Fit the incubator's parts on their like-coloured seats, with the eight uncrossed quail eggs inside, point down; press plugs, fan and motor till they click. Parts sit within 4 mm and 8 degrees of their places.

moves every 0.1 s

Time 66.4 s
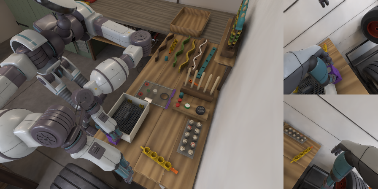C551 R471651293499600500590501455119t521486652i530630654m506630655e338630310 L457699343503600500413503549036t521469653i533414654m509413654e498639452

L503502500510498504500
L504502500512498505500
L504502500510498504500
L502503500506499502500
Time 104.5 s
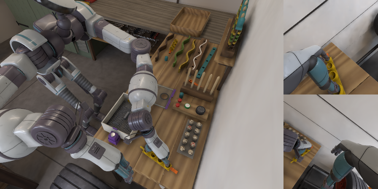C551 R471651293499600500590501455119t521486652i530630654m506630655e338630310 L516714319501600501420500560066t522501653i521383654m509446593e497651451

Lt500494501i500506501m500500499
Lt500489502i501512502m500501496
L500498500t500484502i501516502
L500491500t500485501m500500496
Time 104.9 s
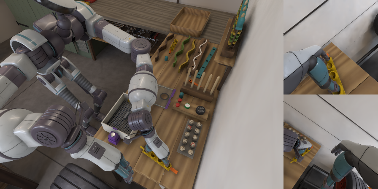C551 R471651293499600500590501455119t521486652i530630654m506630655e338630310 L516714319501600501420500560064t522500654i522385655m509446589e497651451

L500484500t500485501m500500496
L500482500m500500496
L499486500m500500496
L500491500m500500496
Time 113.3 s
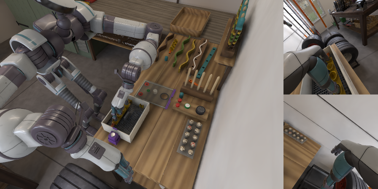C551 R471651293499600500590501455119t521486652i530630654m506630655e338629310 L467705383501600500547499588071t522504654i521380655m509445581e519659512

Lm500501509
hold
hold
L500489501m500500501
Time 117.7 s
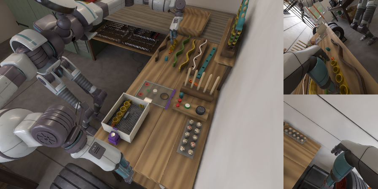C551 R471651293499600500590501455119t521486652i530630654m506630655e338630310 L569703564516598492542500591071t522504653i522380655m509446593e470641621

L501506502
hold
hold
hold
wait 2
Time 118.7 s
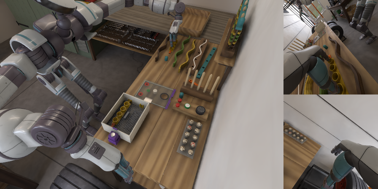C551 R471651293499600500590501455119t521486652i530630654m506630655e338630310 L569710564516598493542500591071t522504653i522380655m509446593e470642621

L500516500
L499511500
L500505500
L500502500
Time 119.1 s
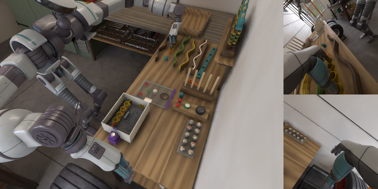C551 R471651293499600500590501455119t521486652i530630654m506630655e338630310 L569714564517598493541499591071t522504653i522380655m509446593e470643621

hold
Lt500498500i500502500
L500500500t500495500i500505500
Lt500495500i500505500
Lt500498500i500501500
Lt500495501i500505501m500500499
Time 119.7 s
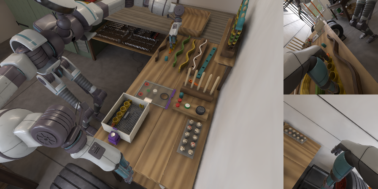C551 R471651293499600500590501455119t521486652i530630654m506630655e338630310 L569715564517598493541499591066t522501653i522383654m509446593e470643621

Lt500489501i500511501m500500496
L500498500t500485501i501516501
L500491500m500500496
L500484500t500484501i501515501m500500496
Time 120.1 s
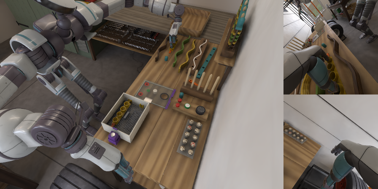C551 R471651293499600500590501455119t521486652i530630654m506630655e338630310 L569714564517598493541499591064t522500653i522385655m509446589e470643621

L500483500m500500496
L500486500m500500496
L500491500m500500496
L500495500
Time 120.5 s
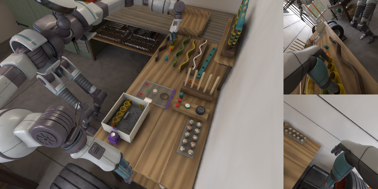C551 R471651293499600500590501455119t521486652i530630654m506630655e338630310 L569707565517598493541499591064t521500653i522385655m509446584e469642622

Lt501484501m500500496
hold
hold
Lm500499498
hold
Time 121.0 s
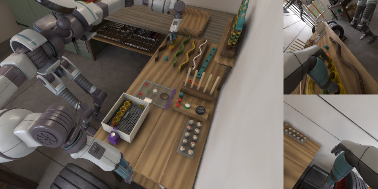C551 R471651293499600500590501455119t521486652i530630654m506630655e338630310 L569707565517598493541499591064t521500653i522385655m509445579e469642622

hold
L499492490
L498484479
L493478465500501500500
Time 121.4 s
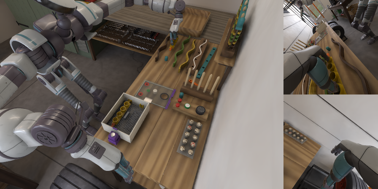C551 R471651293499600500590501455119t521486652i530630654m506630655e338630310 L569703559517598493541499591065t521500653i522386655m509445578e470642621

L488478456
L484480449
L481483447
L480487446
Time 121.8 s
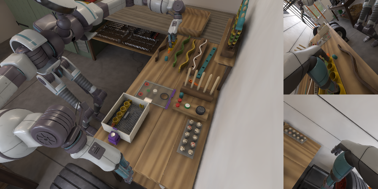C551 R471651293499600500590501455119t521486652i530630654m506630655e338630310 L561695538517598494542499591065t521500653i522385655m509445578e471642620

L479488446
L478490446499501501500e510500493
L478491447
L477492447499501500500
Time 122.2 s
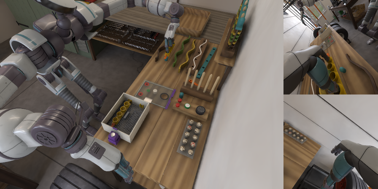C551 R471651293499600500590501455119t521486652i530630654m506630655e338629310 L552691516516598494542499591065t521500653i522385655m509445578e476642617

L477494447
L477493447
L477494447e519503483
L476495447499501500500e521502480
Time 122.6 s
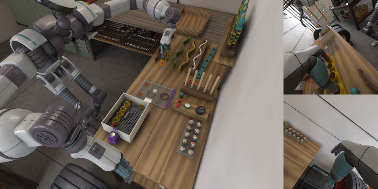C551 R471651293499600500590501455119t521486652i530630654m506630655e338630310 L543689494517598493543499590065t521500653i522385655m509445578e482644611

L476495447e522504478
L475495447e523504476
L475496447e524505473
L476496447e525503470
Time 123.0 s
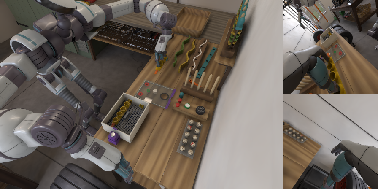C551 R471651293499600500590501455119t521486652i530630654m506630655e338630310 L532687472517598493543499590065t521500653i522385655m509445578e492646601

L476496447499501500500e525504468
L475496447e526502464
L475497447e525503463
L475497447e525501459
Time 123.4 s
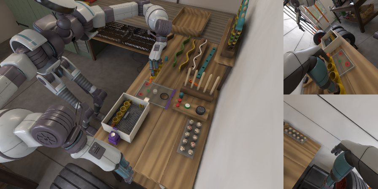C551 R471651293499600500590501455119t521486652i530630654m506630655e338630310 L522685450517598493544499590065t521500653i522385655m509445578e502647587

L476496448
L476497448500501500500
L476498447
L476498447e520499451
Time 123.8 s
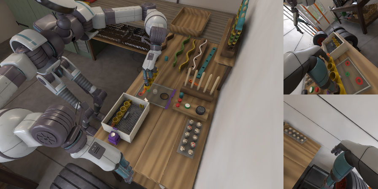C551 R471651293499600500590501455119t521486652i530630654m506630655e338630310 L512684428516598494545499589065t521500653i522386655m509445578e512648568

L475498447e517498452
L475498447e515498450
L475499447499501500500e513499448
L476500447e511499447
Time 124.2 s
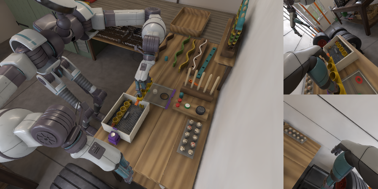C551 R471651293499600500590501455119t521486652i530630654m506630655e338629310 L502684407516598493545499589065t521500653i522386655m509445578e519647546

L476501447e508500445
L475502447e506499447
L476503448e503498447
L477506452
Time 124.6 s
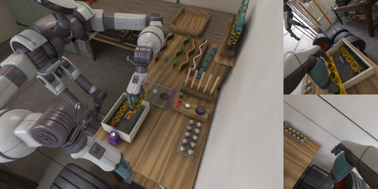C551 R471651293499600500590501455119t521486652i530630654m506630655e338630310 L491685385516598493545498589065t521500653i522386655m509445578e521646523

L479508457499501500500
L486510470
L492510482
L496508492
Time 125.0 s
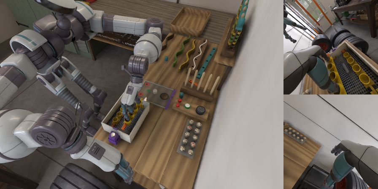C551 R471651293499600500590501455119t521486652i530630654m506630655e338630310 L486689373516598493546499589065t521500653i522385655m509445578e520648509

L499505498
L500502500
hold
hold
hold
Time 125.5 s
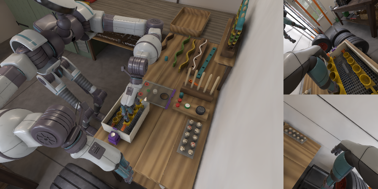C551 R471651293499600500590501455119t521486652i530630654m506630655e338630310 L485690373516598492546499589065t521500653i522386655m509445578e520649508

hold
L500501500
L500503500
L500505501500500499500
L500506501
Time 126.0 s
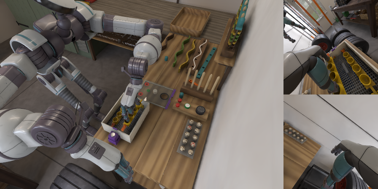C551 R471651293499600500590501455119t521486652i530630654m506630655e338630310 L485691373517598492546499589065t521500653i522386655m509445578e520650508

L500506501e500499502
L500506500
L500505500
L500506500
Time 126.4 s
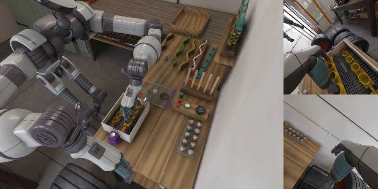C551 R471651293499600500590501455119t521486652i530630654m506630655e338630310 L485693373517598492546499589065t521500653i522386655m509445578e520650509

L500506500
L500506500
L500506500
L500506500
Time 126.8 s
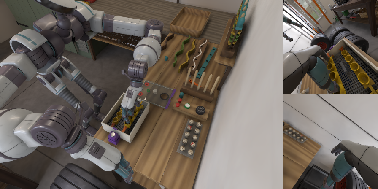C551 R471651293499600500590501455119t521486652i530630654m506630655e338630310 L485696373517598492546499589065t521500653i522386655m509445578e520652509

L500506500
L500505500
L500505500
L500506500
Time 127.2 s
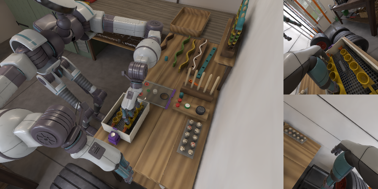C551 R471651293499600500590501455119t521486652i530630654m506630655e338630310 L485698373517598492546499589065t521500653i522386655m509445578e519653509

L500506500
L500506500
L500506500
L500506500
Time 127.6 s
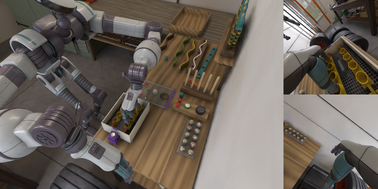C551 R471651293499600500590501455119t521486652i530630654m506630655e338630310 L485701373517598492546499589065t521500653i522385655m509445578e519655509

L500505500
L500504500
L500505500
L500505500
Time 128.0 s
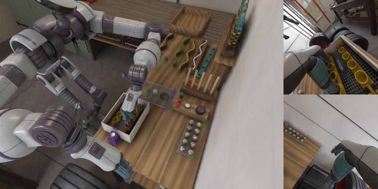C551 R471651293499600500590501455119t521486652i530630654m506630655e338630310 L486703373517598492546499589065t521500653i522386655m509445578e519656509

L500505500
L501504500
L500503500
L500502500
